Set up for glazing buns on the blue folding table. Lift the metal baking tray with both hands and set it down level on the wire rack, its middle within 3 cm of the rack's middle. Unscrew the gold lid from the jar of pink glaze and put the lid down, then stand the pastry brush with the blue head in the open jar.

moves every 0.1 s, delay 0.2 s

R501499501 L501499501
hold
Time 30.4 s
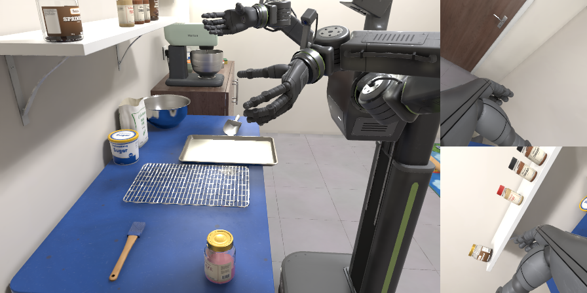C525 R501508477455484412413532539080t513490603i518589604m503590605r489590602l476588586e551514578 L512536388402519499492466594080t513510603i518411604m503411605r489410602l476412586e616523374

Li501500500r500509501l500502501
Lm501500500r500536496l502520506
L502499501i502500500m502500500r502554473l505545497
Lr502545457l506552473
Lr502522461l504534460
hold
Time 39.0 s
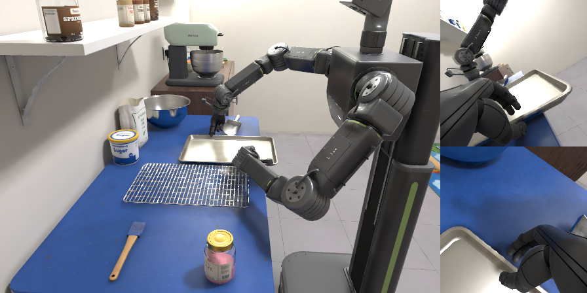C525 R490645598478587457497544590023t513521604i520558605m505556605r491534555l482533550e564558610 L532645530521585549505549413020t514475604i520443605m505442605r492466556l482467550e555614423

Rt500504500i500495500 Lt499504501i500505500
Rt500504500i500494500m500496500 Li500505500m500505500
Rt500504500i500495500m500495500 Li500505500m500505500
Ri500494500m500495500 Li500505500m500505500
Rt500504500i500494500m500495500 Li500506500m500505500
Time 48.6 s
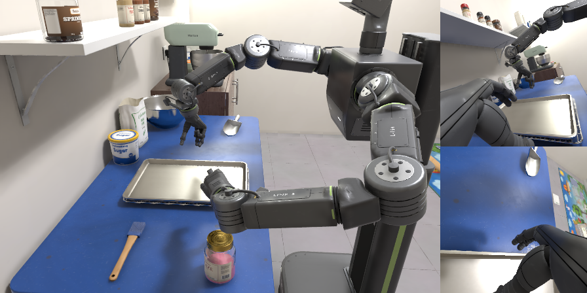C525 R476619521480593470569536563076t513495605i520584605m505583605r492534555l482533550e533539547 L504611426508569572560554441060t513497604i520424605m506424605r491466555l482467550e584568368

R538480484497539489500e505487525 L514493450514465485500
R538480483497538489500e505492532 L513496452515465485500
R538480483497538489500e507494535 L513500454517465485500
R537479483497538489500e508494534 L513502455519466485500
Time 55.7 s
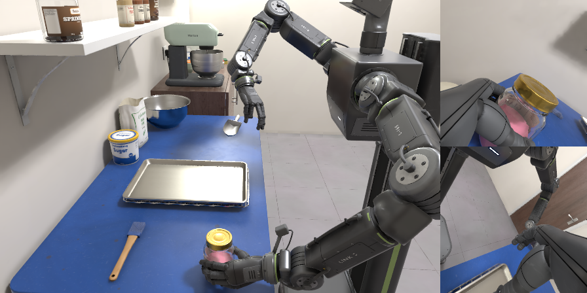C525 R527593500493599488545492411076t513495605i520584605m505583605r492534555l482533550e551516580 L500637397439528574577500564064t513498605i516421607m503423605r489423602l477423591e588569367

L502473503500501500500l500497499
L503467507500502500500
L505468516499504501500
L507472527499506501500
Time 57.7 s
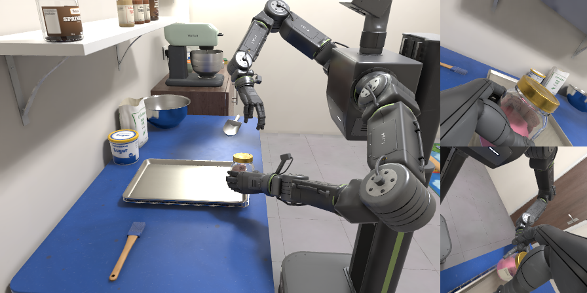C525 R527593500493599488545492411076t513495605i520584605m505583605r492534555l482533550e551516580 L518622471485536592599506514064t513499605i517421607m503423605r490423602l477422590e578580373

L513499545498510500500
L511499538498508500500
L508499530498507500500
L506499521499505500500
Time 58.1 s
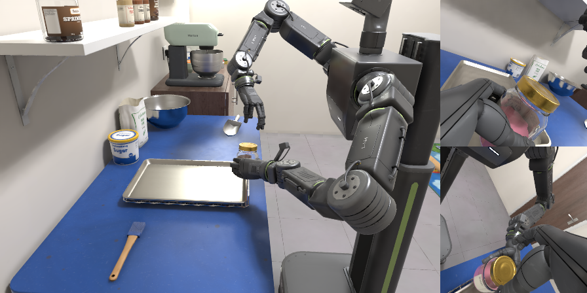C525 R527593500493599488545492411076t513495605i520584605m505583605r492534555l482533550e551516580 L523623490498538592600506500064t513499605i517421607m503423605r490423602l477422590e567588381

L504498512
L503499506
hold
hold
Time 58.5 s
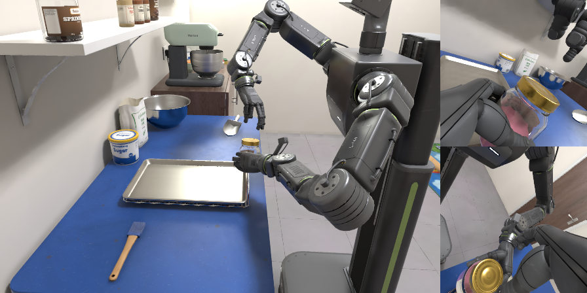C525 R527593500493599488545492411076t513495605i520584605m505583605r492534555l482533550e551516580 L525623498504539592600506493064t513499605i517421607m503423605r490423602l477422590e560590386

hold
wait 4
R501504501499500500500
R501509503497500499500
R500517505495500498500
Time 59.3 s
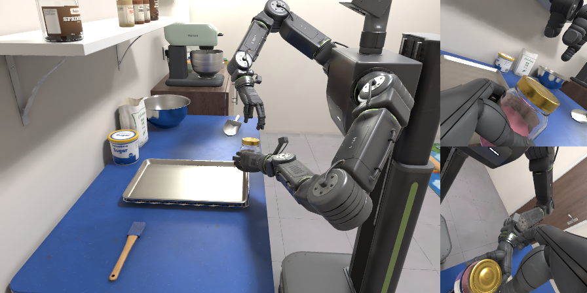C525 R527593500493599488545492411076t513495605i520584605m505583605r492534555l482533550e551516580 L525623499504539592600506493064t513499605i517421607m503423605r490423602l477422590e560590386

R499523506494500498500 Lt503439478i499528499m502523496r500512500
R499526505495500499500
R500525502496499499500
R500522499
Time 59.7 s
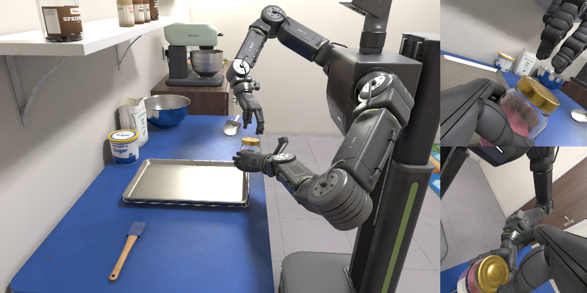C525 R526601502496598481545485412076t513495605i520584605m505583605r492534555l482533550e548524584 L525623499504539592600506493063t511498605i517422607m504423605r489423602l477422590e560590386

R501518498 L501499499
R501512498
R501507499
R501503499
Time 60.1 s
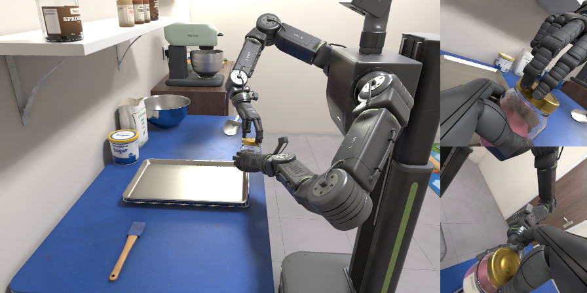C525 R526608501497598479545483412076t513495605i520584605m505583605r492534555l482533550e546529584 L525623498504539592600506493063t511498605i517422607m504423605r489423602l477422590e560590386

R501501500
hold
Lt506440479i500527500m500523496
hold
Rt500502500i500496500m500497500
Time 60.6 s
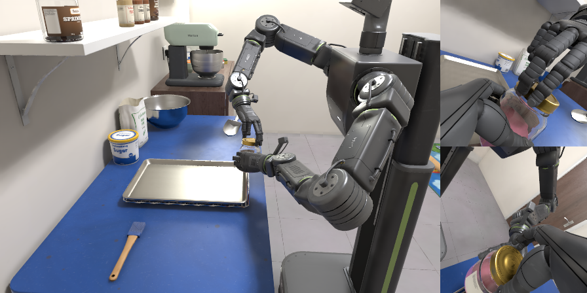C525 R526609501497598479545483412076t513495605i520584605m505583605r492534555l482533550e545530583 L525623498504539592600506493063t511498605i517422607m504423605r489423602l477422590e560590386

Rt500504500i500494500m500495500
Rt500504500i500494500m500495500
Rt500504500i500494500m500495500
Rt500504500i500494500m500495500
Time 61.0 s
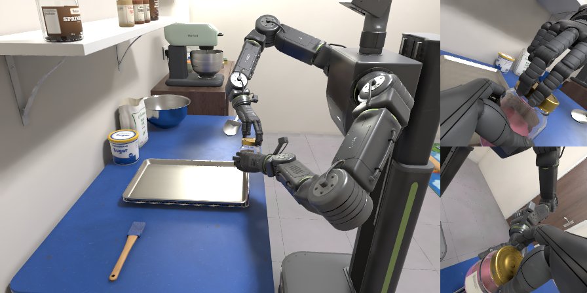C525 R526609501497598479545483412069t513498605i520579605m505580605r492534555l482533550e545530583 L525623498504539592600506493063t513498605i517421607m503423605r489423602l477422590e560590386

Rt500504500i500494500m500495500
Rt500504500i500494500m500495500
Rt500504500i500499500m500495500
Rt500504500m501500500
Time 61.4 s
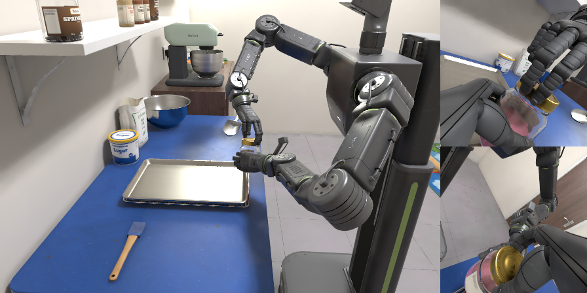C525 R526609501497598479545483412058t513503605i520573605m505574605r492534555l482533550e545530583 L525623498504539592600506493063t513498605i517421607m503423605r489423602l477422590e560590386

Rt501522498i499488499m500489498r500500499l500500499
Rt503545488i498475496m500478494r500500497l500500498 L501499500
Rt506559473i497465491m499468489l501500498
Rl501501498
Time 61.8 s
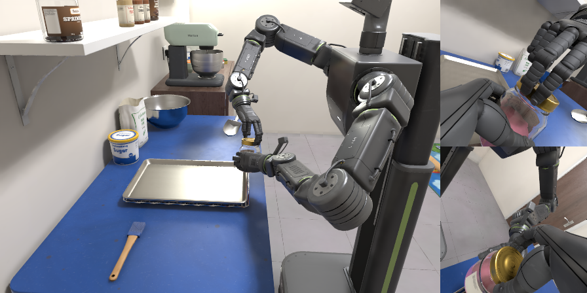C525 R526609501497598479545483412054t513506605i520572605m505573605r492534555l482533549e545530583 L525623498504539592600506493063t513498605i517421607m503423605r489423602l477422590e560590386

R501499500500496501500t507559471i497465490m499467488r500500498l501501498 L501499500500501500500
R501499500500490502500t507559470r500500498 L501499500500502500500
R501500500501483504500r500500498l500500498 L501499500500503500500
R500500500501477505500 L501499500500503500500t502441479
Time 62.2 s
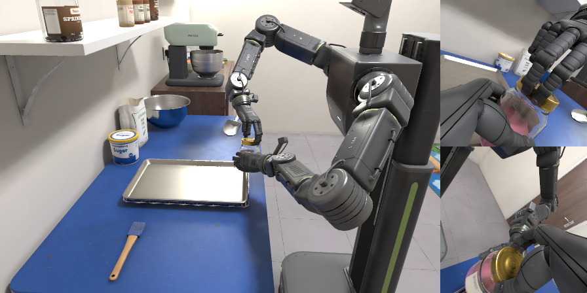C525 R526609501497598480546483413051t513506605i518570605m504571605r492534552l483533547e545530583 L525623498505539592600506493063t513498605i517421607m503423605r489423602l477422590e560590386

R501500500501470507500t503560469i501466490m502470489r500500498l500500498 L500499500500504499500
R501500501502464508500 L500499500499506499500
R502500501502459508500t494559470m503472489r499500498l500501498 L500499499499507499500
R502499501503455509500 L500499499500508498500e493488499
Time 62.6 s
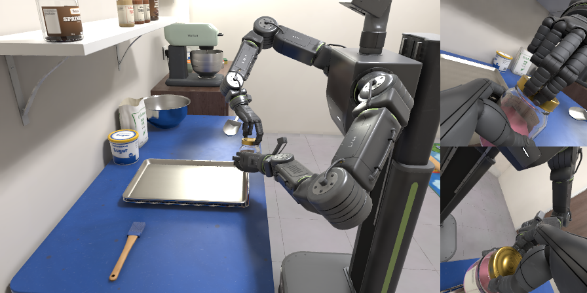C525 R526609501496598479571488431049t525507604i517570605m502568605r492534550l482534545e542532578 L525623499508540591599505489063t513498605i517421607m503423605r489423602l477422590e559589386

R502499501503453510500t491559471r500501499 L500499499500508498500
R501499500503453510500 L500499499500508498500
R501500500502453510500i495468491m498469488r500501499l500501499e491496465 L500500500499508498500
R501499499502453510500 L501500501499508498500e491490502
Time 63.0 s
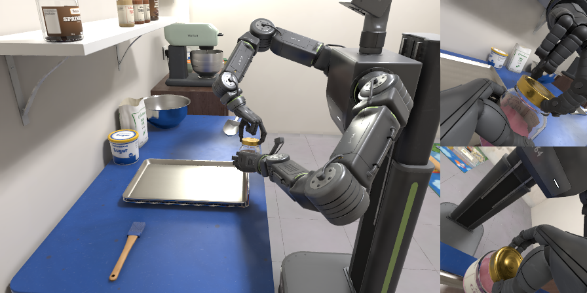C525 R526609501496598480597499477051t509506604i523568605m507571605r492534548l482534543e538532567 L525623498516540590598504481063t512498605i517421607m503423605r489423602l477422590e558585385

R501499499502454510500t515560471i494471491m497468487r499501499 L501500502499508498500
R501498499502454510500 L501500502499507498500
R501498499502454510500t517560470r500501500e501486471 L500500503499507498500i499526500
R501498499502453510500e505479470 L500500503499507498500
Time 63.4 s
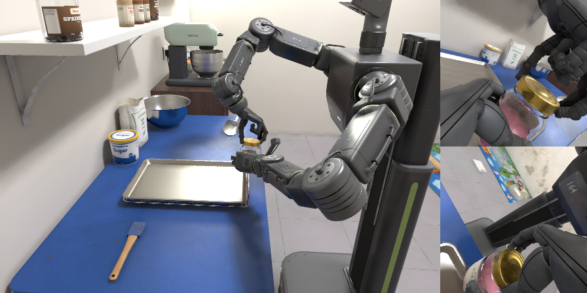C525 R526609501497598480596508526050t502506604i522566605m507571605r492535547l482535543e536531559 L525623498524539589596502473063t509499605i517422607m504423605r489423603l477422590e556583385

R502499499502453510500t516561470r500501500e509473468 L500500502499507498500t508440480
R502498499501454510500 L500500502499507498500
R502498500501454510500t512560470i495468490e511478480 L500500502499507498500
R502499500501454510500 L500500502499507498500
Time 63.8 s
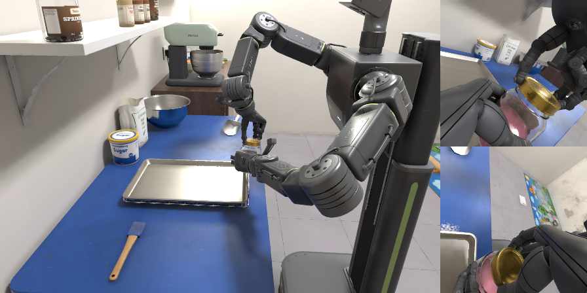C525 R526609501497598481560517578051t511505604i522568605m508570605r492536547l482535542e538522547 L525623498534540586593500464063t509499605i517422607m503423605r489423603l477422590e554581386

R502499500501453510500 L500500502500507498500t508440479m501523497
R502499500501453510500m497471489 L501500502500507498500e499505504
R502499500501453510500 L501500502500507499500
R502499500501454510500 L500500502499507499500
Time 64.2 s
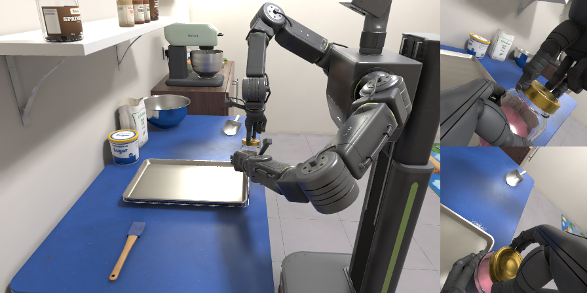C525 R526609501496598481515519597051t517505604i521568605m507569605r491536547l482535542e541518543 L525623498540539583590498457063t511499605i517422607m503423606r489423602l477422590e553581387

R502499500501454509500t501560470e507489507 L500500502499507499500
R503499500501453509500 L500499502500507498500
R503499500501453509500 L500499502500507498500
R503499500500453509500t499560471e501499524 L499499502500507498500
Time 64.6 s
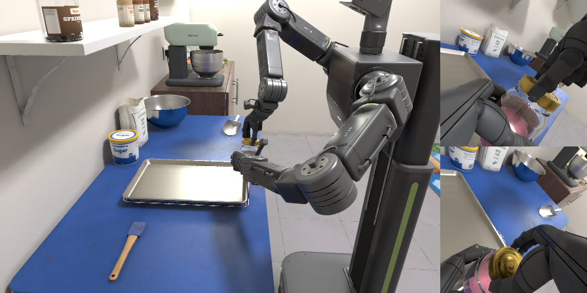C525 R526609501495598482452514587050t520506604i518569605m502568605r491536547l482535542e544512544 L525623498549539578585496448063t513499605i517422607m503424606r489424603l477422590e552582388

R503499500500453509500e495510537 L499499502500507499500
R504500501501453508500t498560471e491522550 L499500502500507499500
R504500501501453508500e493527556 L499500502500507498500
R504500501501454509500e498524553 L499499501500507498500
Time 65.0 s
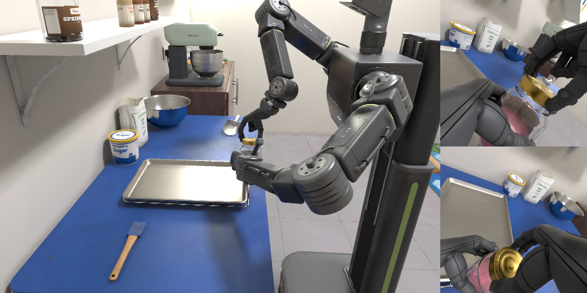C525 R525609501495598481416506553050t519506604i518569605m502569605r491536547l482535542e544512550 L525623498555538574581495442063t513499605i517422607m503424606r489424603l477422590e551583389

R504499501500457508500e504520551 L499499501500506499500
R504500501501460507500e506524552 L499499501500506499500
R504500501501467506500e507526548 L500499500500505499500
R503500502500474505500e507524540 L500499500500504499500
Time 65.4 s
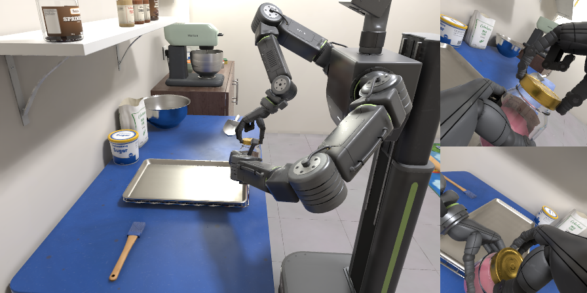C525 R525609501495598480400495501051t513505604i519568605m503570605r491536547l482535542e543520567 L525624499562538569576493435063t514499605i517421607m503424606r489424603l477422590e550584391

R503497502500484503500e507516528 L500498500
R503494503
R503490503e507503514 Lt502440479
R503486503e508500514
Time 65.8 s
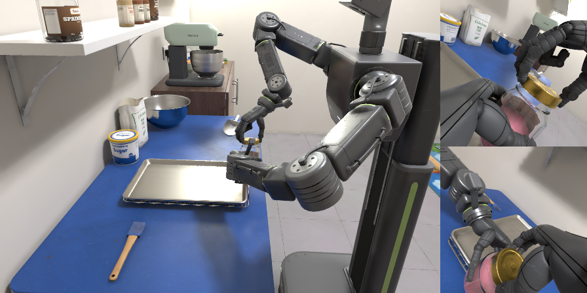C525 R526608501495598480406488467051t510505604i519568605m503570605r491536547l482535542e545528582 L525624499566537565572492431063t515498605i516421607m503424606r489424603l477422590e549584393

R503484504e509498514
R503484504m501469488e509497512
R503488502 L501499501
R502494501
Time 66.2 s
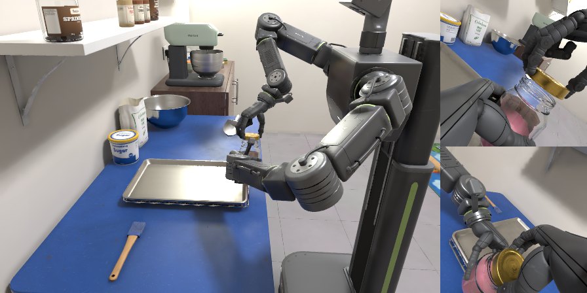C525 R526603502495598480407489466051t507505604i519568605m503570605r491536547l482535542e548527586 L525624498566537565572492431063t514498605i516421607m503423606r489424603l477422590e549584393

Lt502440479i501526500
hold
hold
R500500503t512561471 L500499495500497500500
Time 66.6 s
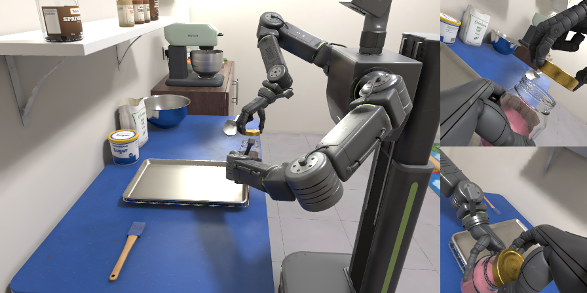C525 R526601503495598480407489466051t507505604i519568605m503570605r491536547l482535542e549527587 L525624499566537565572492431063t513498605i517421607m503423606r489424603l477422590e549584393

R498500505500502500500 L498499487501494501500e513504489
R494501510501503500500 L496499474501489501500e525505479
R491501514502505499500 L493499462502484501500
R487502519503507499500 L491499451503479502500e547503466
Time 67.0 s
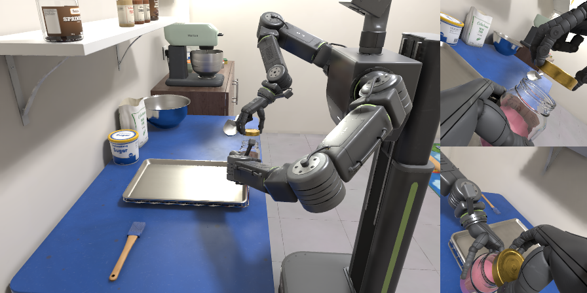C525 R526602503495598480406489467051t508505604i519568605m503570605r491536547l482535542e549527587 L525624497564537568574493434063t512498605i517422607m503423606r489423603l477422590e550584391

R484503524504508499500t511561470 L490498444504476502500e555504466
R482504528505510499500e508507513 L489499440504474502500e561503469
R480505530505510499500e507510515 L489499439503474502500e560503475
R480508531505510499500e505511512 L489500439503473502500e559502481
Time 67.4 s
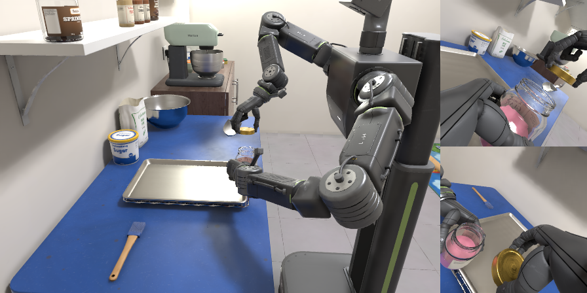C525 R521603509495598483404491473051t509505604i519568605m503570605r491536547l482535542e551527590 L521623482546535582588496452063t511498605i517422607m503423606r489423603l477422590e566585380

R481512530505510499500e503515511 L489500440504473502500e557505487
R482517528505510499500e501521511 L489500441504473502500e557510494
R483522526504509499500 L489499441504473502500e557516501
R484527524504508499500e496524506 L489499440504473502500e556521508
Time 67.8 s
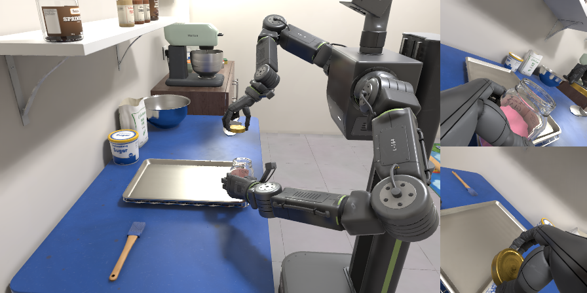C525 R514605520495599490401494485051t510505604i519568605m503570605r491536547l482535542e554530595 L516623461516532593598500483063t511498605i517422607m503423606r489423603l477422590e587586372

R485531523504508499500e496529505 L489500439504473502500e553524514
R486534522504508499500e495530504 L489500439504472502500e547526518
R486535522504508499500e495526501 L489500439504472502500e540525521
R487535521503507500500e494521498 L489500440504472502500e532522520
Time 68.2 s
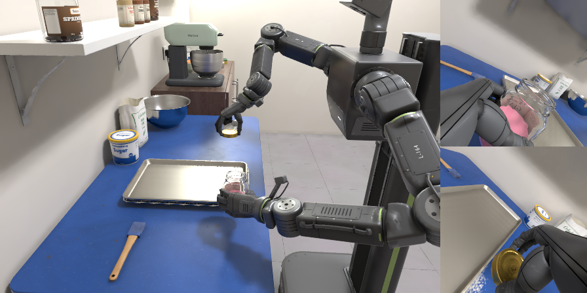C525 R507616529496600496400496496051t510505604i519568605m503570605r491536547l482535542e552542598 L510623437482528594598503518063t511498605i517422607m503423606r489423603l477422590e610594376

R488534519503506500500 L489501441504473502500t505441479
R490533516503505500500t511561469 L489503445504476502500
R493531512502504500500e496525498 L489506448504480502500
R496529508501503500500e498527501 L489510455503486501500
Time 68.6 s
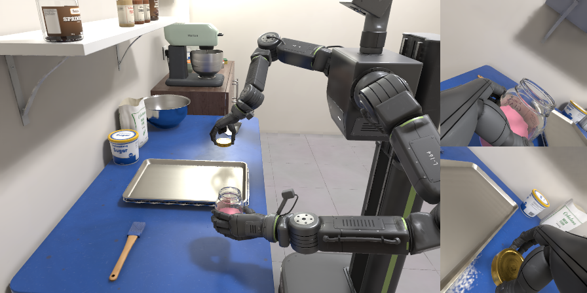C525 R503627536497600499400497503051t510505604i519568605m503570605r491536547l482535542e551547598 L506623418455524586589504546063t511498605i517422607m503423606r489423603l477422590e619599381

R498526506e499525500 L491515462502491501500e497510508
R499523503t505561470i498467489 L493519472501495500500e492517514
R500520501 L496522481e492520517
R501517501 L498523490e493521518
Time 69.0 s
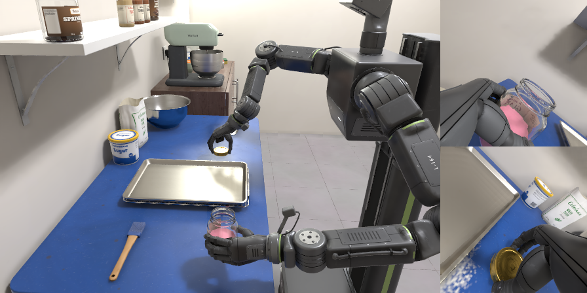C525 R500638539498600501400498507051t516505604i519569605m502569605r491536547l482535542e550556598 L502626401439521577579503562063t511498605i517422607m503423606r489423603l477422590e620604385

R501514501 L500522497500499500500t506440479i499525500r500513500e494516515
R501510501t503562469 L500517500e495512511
R501507500 L501513501e496508508
R501504500 L501508501
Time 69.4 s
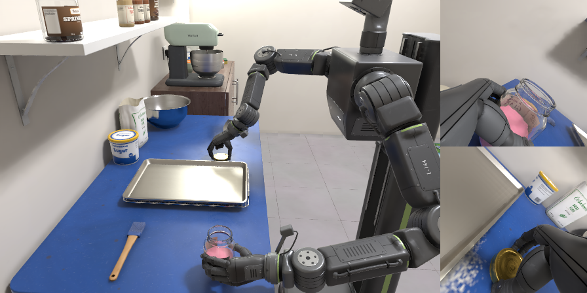C525 R500645539498600501400497507051t516505604i516568605m501568605r491536547l482535542e549561596 L501635396437520575577503563063t512498605i517422607m503423606r489423603l477422590e617612392

R501502501 L501504501
R501501501t503562469
L501502500
hold
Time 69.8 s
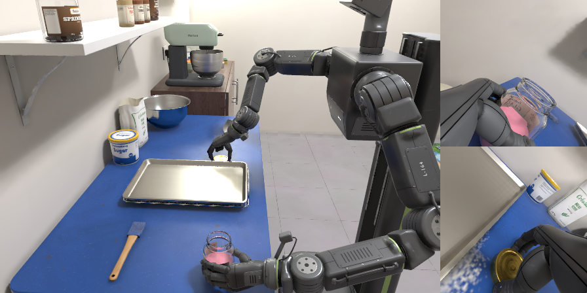C525 R500646539497600501400497507051t514504604i516568605m501568605r491536547l482535542e549561596 L500637396437520575577503563063t514498605i517421607m503423606r489424603l477422590e616613393

Rt506562470
hold
Rt506552483i500476494m503475491 L501502500t501452489i500519501m501518498r501509500
Rt502519499i500492499m502491499 Lt500483500i500506501m500506500r500503500
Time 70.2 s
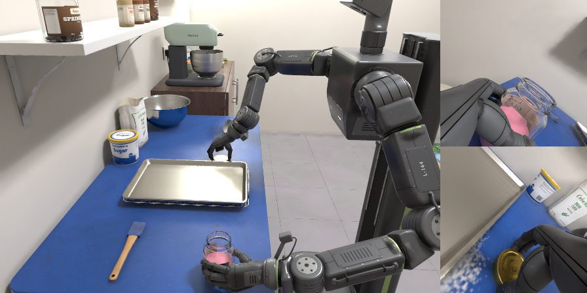C525 R500646539497600501400497507051t508505604i517568605m502569605r491536547l482535542e549562596 L500638396437520575577504563063t514498605i517421607m503423606r489424603l477422590e616613393

Rt501499500i499500500m499500500 Lt500501500i500499500m500499500r500499500
Rt501498500i499501500m499500500 Lt499501500r499499500l500498500
Rt501499500i499502500m499501500 Lt499501500i499499500m500498500r499498500l500498499
Rt501499500i499502500m500502500 Lt499501500i499499500m500498500r500497500l500497499
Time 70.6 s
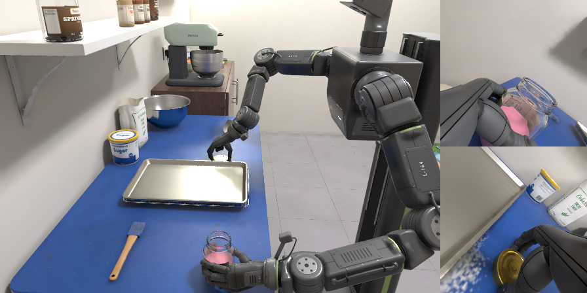C525 R500646540497600501400497507054t508503604i518569605m503571605r491536547l482535542e549562596 L500638396437521575577504564066t515500605i518420607m504423606r489423603l477422590e616613393

Rt502497499i500506500m500505500r500499501l500499501 Lt499505500i500497500m500493500r500492500l500494497
Rt504492499i501511500m502512500r500500503l501498502 Lt498509498i500495498m500490499r501491500l500493497
Rt505488499i502515500m502515500r500499504l500499503 Li500494498r500491500l499493496
Rt505489499i502511500m502513500l501498504 Lt499504499i500493498m500495499r500495499l499494497
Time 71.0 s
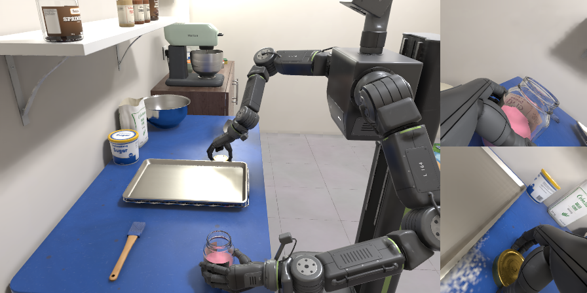C525 R500646539498600501400497507061t509500603i516574605m502575605r492536548l482535543e549562596 L500638396437520575577503564076t514505605i517416606m504417606r489417603l478418589e616614393

Rt502496501i502506500m502509500r500498504l500499505
Rt500502501i502500500m502503500r500499504 Li501499500
Rm501498500r500499503
Ri501500500m501496500l500500501
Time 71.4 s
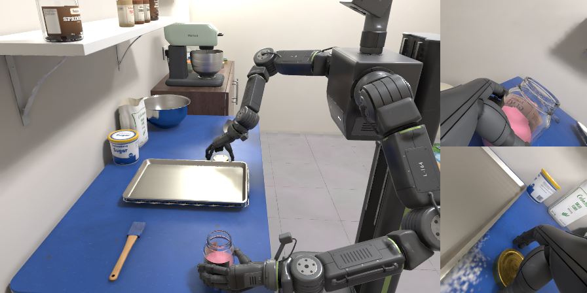C525 R500647539497600501400497507080t513489603i519587605m504590605r492534552l482533548e549562596 L500638396437520575577503564080t513511603i517410604m504411605r489410602l477412586e616614393

Rt500502501m500496500r500500501 L501499500
R501497500t500502501r500500501 L503498498
R501493500 L505497495
R501485501 L509495491
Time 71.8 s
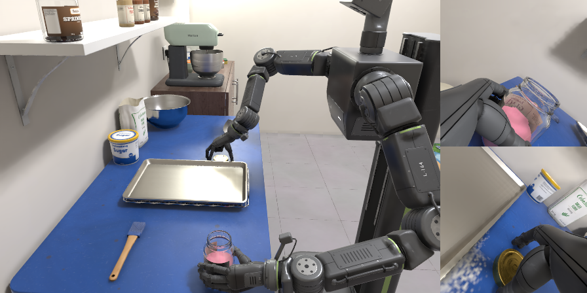C525 R500646539497600501400497507080t513492604i520584606m505587605r492534555l482533549e549562596 L500638396437520575577503564080t513511603i518412605m504411605r489410602l477412585e616614393

R501478501 L513493487
R502470500500499500500 L516488483
R504466500500497500500t500499500 L517484481
R508465501500493500500 L517477480
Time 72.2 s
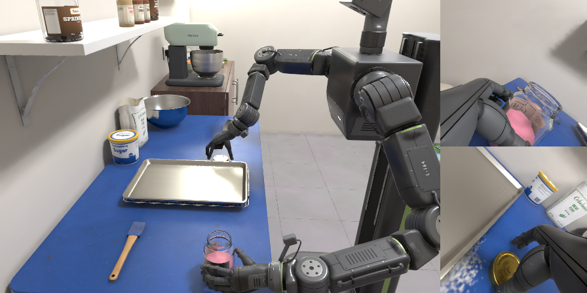C525 R500641539497600501400497507079t513494605i520584606m505586605r492534555l482533549e550558598 L504637392437520575577503564080t513511603i518412605m504411605r489410602l477412585e619611392

R512468501500489500500 L517470481
R517473501500484500500e521486519 L514462484
R519476501500481500500e524492520 L511455488
R521478502500480500500e527494521 L506452494e511473483
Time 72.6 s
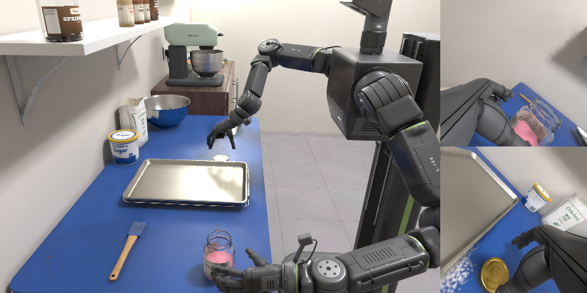C525 R503629539497600501400497498079t513493604i520584606m505586605r492534555l482533549e555551603 L509628385437521575577503564080t513511603i518412605m504411605r489410602l477412585e625605388

R521479502500480500500e528496521 L502453499
R521480502500480500500e528498519 L500461502
R519481501500481500500e526497516 L500472503e502488493
R515485501500485500500 L500484502
